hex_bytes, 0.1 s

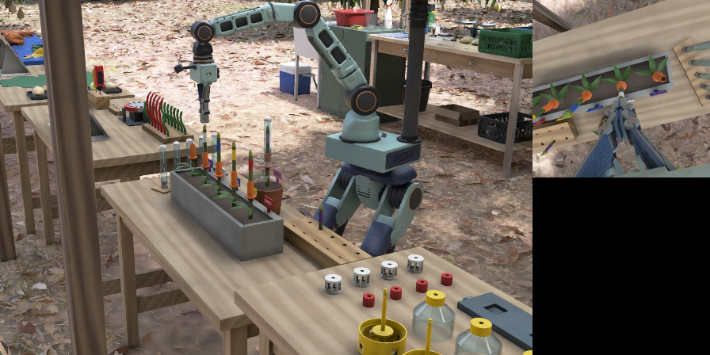R -202 509 2197, 0 100 0, -46 0 89, 0. Camera 1550, 0 31 95, 100 -1 0

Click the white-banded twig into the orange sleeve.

80080082C800800800FFF
